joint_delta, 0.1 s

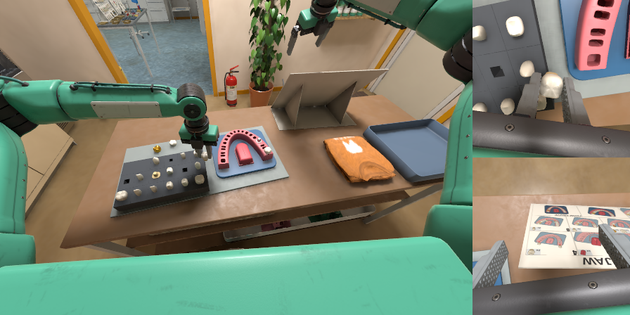R joints 116 31 -108 59 -82 76 11, 821 -308 341, 42 -4 -91, 23 -96 15, 110. L joints 99 32 -100 114 95 -82 71, 496 85 116, 0 0 -100, -17 -99 0, 25. Torso joints 525. Base. Camera 131 -5 550, 62 -4 -78, -6 -100 0

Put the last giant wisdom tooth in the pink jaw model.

R501500500500500501499500 L494439495458500510608476 B500500500
